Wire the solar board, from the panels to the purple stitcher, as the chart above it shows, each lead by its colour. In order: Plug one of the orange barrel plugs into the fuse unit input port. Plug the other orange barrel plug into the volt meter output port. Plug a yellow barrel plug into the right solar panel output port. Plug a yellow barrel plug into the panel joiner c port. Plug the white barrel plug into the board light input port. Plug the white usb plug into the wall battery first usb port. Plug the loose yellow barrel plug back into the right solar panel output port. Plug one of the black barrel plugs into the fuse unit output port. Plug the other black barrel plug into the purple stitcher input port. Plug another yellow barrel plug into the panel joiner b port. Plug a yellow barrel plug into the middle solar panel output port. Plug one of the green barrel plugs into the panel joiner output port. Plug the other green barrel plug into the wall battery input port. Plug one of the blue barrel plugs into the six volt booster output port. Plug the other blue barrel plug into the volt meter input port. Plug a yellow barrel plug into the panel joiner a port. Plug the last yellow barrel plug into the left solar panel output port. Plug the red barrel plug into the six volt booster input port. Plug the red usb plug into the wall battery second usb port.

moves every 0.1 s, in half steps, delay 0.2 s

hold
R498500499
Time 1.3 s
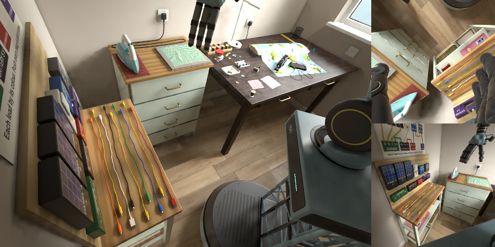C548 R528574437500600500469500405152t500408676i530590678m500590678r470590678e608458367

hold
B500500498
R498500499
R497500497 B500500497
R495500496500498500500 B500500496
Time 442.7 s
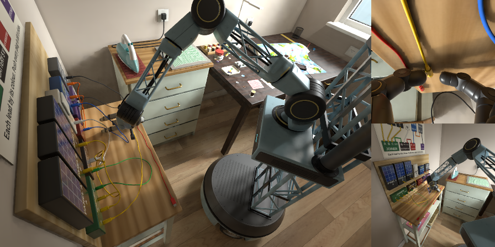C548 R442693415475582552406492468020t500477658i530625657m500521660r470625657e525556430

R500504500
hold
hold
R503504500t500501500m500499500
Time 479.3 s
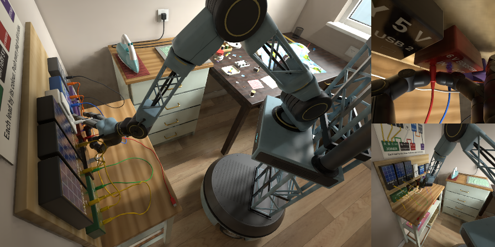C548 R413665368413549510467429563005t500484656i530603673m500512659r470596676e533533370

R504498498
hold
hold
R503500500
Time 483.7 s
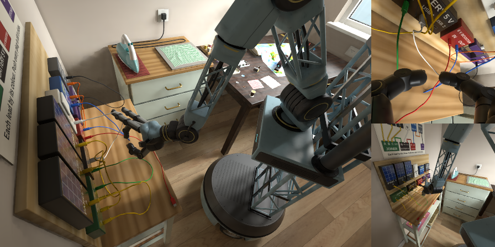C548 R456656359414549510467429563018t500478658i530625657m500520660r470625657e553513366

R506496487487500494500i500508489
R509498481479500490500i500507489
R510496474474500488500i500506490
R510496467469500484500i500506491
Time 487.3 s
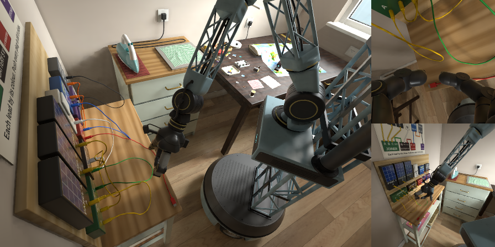C548 R489656330466582454495547588018t500478658i530622659m500520660r470625657e561508415

R520512499489514470500e497492452
R515518498491514468500e489502458
R511524496491516468500e478510465
R510528495494516468500e471516469
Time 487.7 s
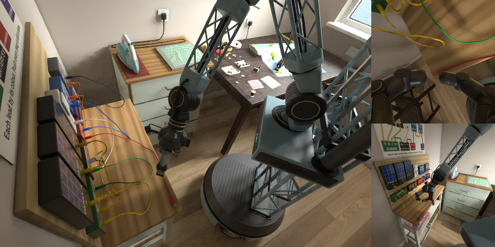C548 R495659330481584449520554582018t500478658i530622659m500520660r470625657e561506404

R507528492494516468500e466520475
R508530491494516468500e463526478
R507530492494516468500e462528480
R507530492494516468500
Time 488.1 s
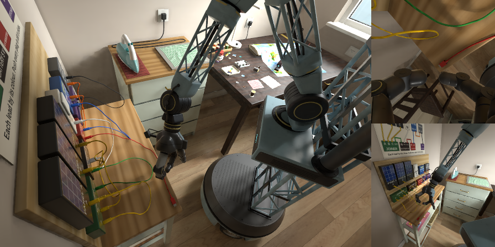C548 R497665328494583445543552574018t500478658i530622659m500520660r470625657e554511399

R507530492495516469500
R507530492496516468500
R508530491496514468500
R508530491496514468500
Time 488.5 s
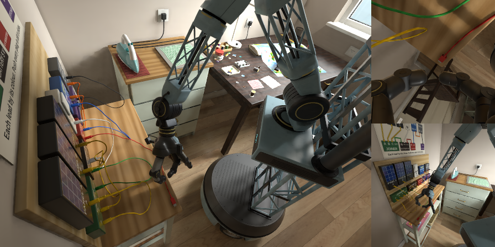C548 R499671327507581441563542565018t500478658i530622659m500520660r470625657e546517395

R507530492498514466500
R507530492499514467500
R507530492499514467500
R507528492501514469500
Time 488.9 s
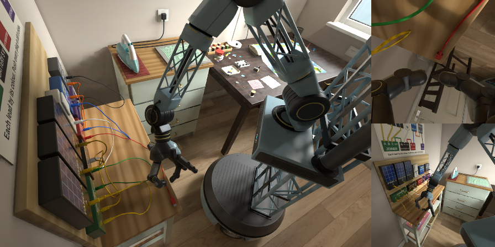C548 R501678325520576438579525557018t500478658i530622659m500520660r470625657e537525392

R505524494500512473500
R505520494498508477500
R503514497500506484500
R503510497501504490500
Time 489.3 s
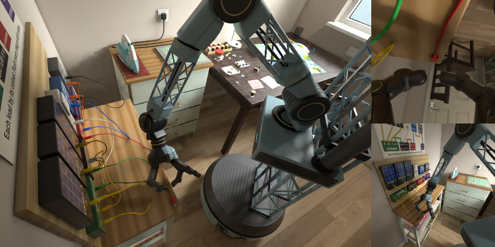C548 R503683323530570435587507548018t500478658i530622659m500520660r470625657e531533390

hold
hold
hold
R502500501
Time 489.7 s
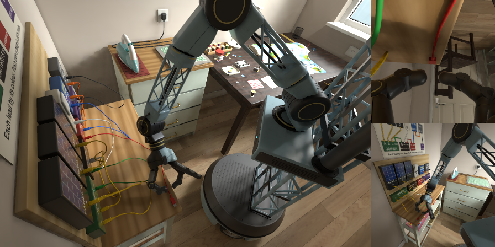C548 R503685322533568435589501546018t500478658i530622659m500520660r470625657e530535389

hold
R503504497
R504512490
R509520481
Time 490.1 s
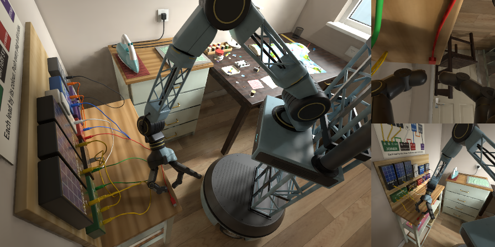C548 R503685322533568435589501546018t500478658i530622659m500520660r470625657e529535389

R511526478
R511526481
R506524487
R504520493
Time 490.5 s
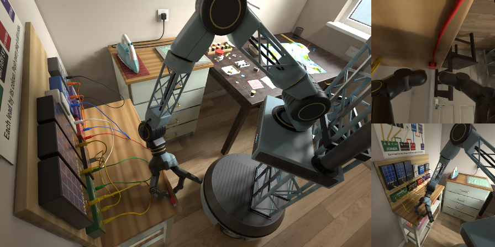C548 R505690319533568435589501546018t500478658i530622659m500520660r470625657e527538388

R501518498
R502512501
R500508500
hold
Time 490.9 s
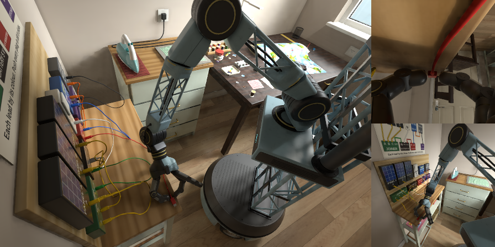C548 R506694317533568435589502546018t500478658i530622659m500520660r470625657e525542387

R502506501
hold
Rt500500501
Rt500501501i500502498m500499500
R502508501t500504501m500495500
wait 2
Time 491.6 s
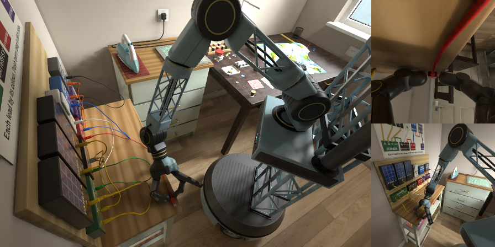C548 R506694317533568435589502546016t500479657i530622660m500518660r470625657e525542387

R503510503t500503501m500495501
Rt500503501
Rm500495500
Rt500499500m500499499
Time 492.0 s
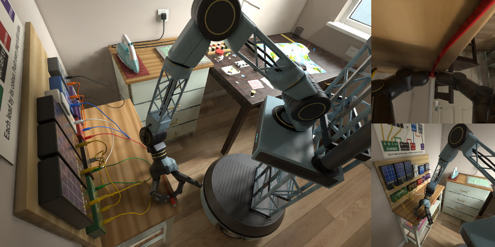C548 R505694317533568435589502546009t500481658i530621660m500513660r470625657e525542387

Rt500501499i500502499m500495497r500498502
Rt500504498i500497502m500492495r500494505
Rt500505498i500493506m500491495r500491508
Ri500492506r500492507
Ri500492506r500492506
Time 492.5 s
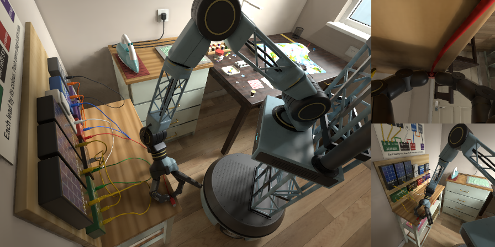C548 R506694317533568435589502546009t500480657i530620661m500513660r470621660e525542387

Rt500507498i500492506m500489495r500493505
R503504503t500511495i500492505m500482490
R503496503t500513494m500480488r500499500
R502486501t500514493i500497502m500479487r500501499
